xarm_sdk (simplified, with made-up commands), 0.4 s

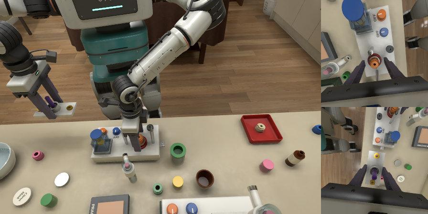R 340 -251 208, 0 0 -100, 98 -22 0, 57. L 457 9 77, 0 0 -100, -96 27 0, 72. Base. Camera 819 29 663, -64 13 -76, 24 97 -4
right.set_servo_cartesian([339.7, -250.8, 208.0, 179.8, 0.0, 77.5])
right.set_gripper_position(381)
left.set_servo_cartesian([456.6, 9.3, 76.6, -179.7, 0.1, -105.4])
left.set_gripper_position(479)
base.move(0.0, 0.0, 0.0)

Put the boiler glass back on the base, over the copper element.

right.set_servo_cartesian([339.7, -250.8, 208.2, 179.8, 0.1, 77.5])
right.set_gripper_position(341)
left.set_servo_cartesian([456.6, 9.3, 83.1, -179.7, 0.0, -105.4])
left.set_gripper_position(512)
base.move(-0.1, 0.0, 0.0)
